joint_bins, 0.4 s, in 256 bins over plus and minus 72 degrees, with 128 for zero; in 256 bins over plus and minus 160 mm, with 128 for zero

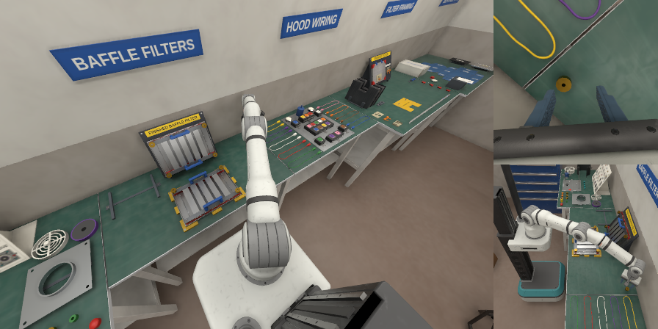R joints 31 77 31 0 72 -86, 711 -391 57, -1 1 -100, -81 58 1, 58. Torso joints 543. Base. Camera -12 107 769, 53 -36 -77, -56 -83 0

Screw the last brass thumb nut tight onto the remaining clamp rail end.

128 128 129 128 127 133 190 128 128 128 128
